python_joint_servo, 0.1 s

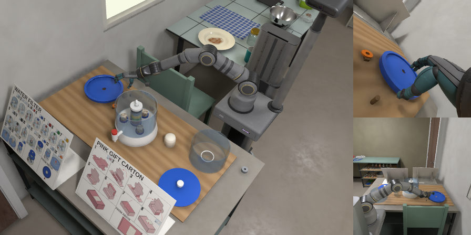R joints 67 58 2 70 127 17 -137, 393 -588 71, 29 -34 -89, 58 -68 45, 68, tips 13 -1 104, 20 79 105, 6 79 105. Torso joints 488. Base. Camera 1317 350 1317, -57 -34 -75, -61 78 11
arm.servo_j([1.174, 1.019, 0.043, 1.220, 2.208, 0.303, -2.391])
arm.gripper.move(0.068)
arm.move_thumb(0.013, -0.001, 0.104)
arm.move_index(0.020, 0.079, 0.105)
arm.move_middle(0.006, 0.079, 0.105)
torso.move(0.488)
base.move(0.000, 0.000, 0.000)

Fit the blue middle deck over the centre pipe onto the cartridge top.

arm.servo_j([1.166, 1.043, 0.021, 1.199, 2.253, 0.318, -2.415])
arm.move_thumb(0.013, -0.002, 0.104)
